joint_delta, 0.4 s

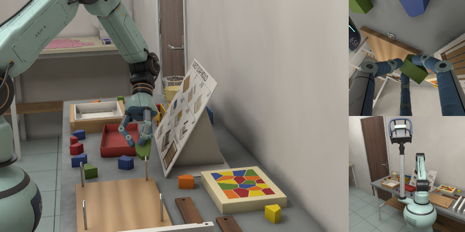R joints -35 44 95 -26 74 67, 375 161 95, -21 -61 -76, 96 -28 -4, 25, tips 0 -17 144, 20 8 146, -21 8 146. Torso joints 308. Base. Camera 134 -1356 586, 21 94 -26, 97 -23 -3

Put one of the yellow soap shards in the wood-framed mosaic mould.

R492553469487510473485t500500500i491498497m510499497 B500500500
